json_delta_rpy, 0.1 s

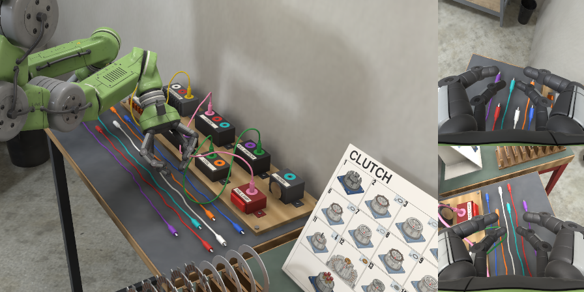R 386 -180 119, -4 -69 -72, -97 18 -12, 36, tips 18 -26 131, 18 26 130, -18 16 147, -18 -16 147. L 373 344 98, -3 65 -76, 96 22 14, 36, tips 18 26 131, 18 -26 130, -18 -16 147, -18 17 146. Base. Camera -161 -1246 904, 45 72 -52, 85 -53 1

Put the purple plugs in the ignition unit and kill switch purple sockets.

{"right": {"position": {"x": -12.6, "y": -18.5, "z": -11.5}, "rotation": {"roll": -3.5, "pitch": 2.1, "yaw": 1.7}}, "left": {"position": {"x": -5.5, "y": -0.5, "z": -7.7}, "rotation": {"roll": 3.9, "pitch": 1.8, "yaw": -2.3}}}
